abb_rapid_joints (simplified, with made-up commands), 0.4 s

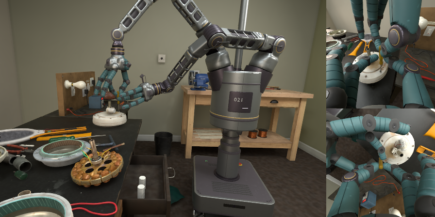R joints 43 26 -27 99 5 39 -37, 308 -808 332, 0 -1 -100, 85 -53 0, 10, tips 0 -19 230, 37 135 227, 0 18 234, -37 135 227. L joints -57 101 28 79 11 -64 47, 304 -792 292, 51 -83 -22, -86 -52 -1, 16, tips 0 25 232, 37 -125 232, 0 -20 234, -37 -125 232. Torso joints 156. Camera 1490 -345 496, -97 -13 -21, -14 99 4
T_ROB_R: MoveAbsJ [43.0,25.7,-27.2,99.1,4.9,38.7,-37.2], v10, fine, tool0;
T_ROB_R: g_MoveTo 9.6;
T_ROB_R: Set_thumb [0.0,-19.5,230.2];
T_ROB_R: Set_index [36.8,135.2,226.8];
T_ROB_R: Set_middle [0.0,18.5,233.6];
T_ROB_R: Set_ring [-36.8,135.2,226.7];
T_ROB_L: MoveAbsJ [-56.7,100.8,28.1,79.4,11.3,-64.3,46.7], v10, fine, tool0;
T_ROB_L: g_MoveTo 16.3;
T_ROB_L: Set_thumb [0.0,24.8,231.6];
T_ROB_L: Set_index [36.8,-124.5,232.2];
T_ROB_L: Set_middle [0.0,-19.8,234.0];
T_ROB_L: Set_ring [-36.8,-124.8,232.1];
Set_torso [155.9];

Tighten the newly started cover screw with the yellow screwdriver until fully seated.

T_ROB_R: MoveAbsJ [33.4,29.0,-40.5,99.0,15.9,40.0,8.9], v150, fine, tool0;
T_ROB_R: g_MoveTo 0.0;
T_ROB_R: Set_thumb [0.0,-11.1,227.3];
T_ROB_R: Set_index [36.9,125.3,232.2];
T_ROB_R: Set_middle [0.0,2.5,227.5];
T_ROB_R: Set_ring [-36.9,125.4,232.1];
T_ROB_L: MoveAbsJ [-56.7,100.8,28.1,79.5,11.4,-64.3,46.7], v10, fine, tool0;
T_ROB_L: g_MoveTo 21.5;
T_ROB_L: Set_thumb [0.0,26.3,231.6];
T_ROB_L: Set_index [36.9,-148.4,219.1];
T_ROB_L: Set_middle [0.0,-22.6,234.1];
T_ROB_L: Set_ring [-36.9,-146.6,220.5];
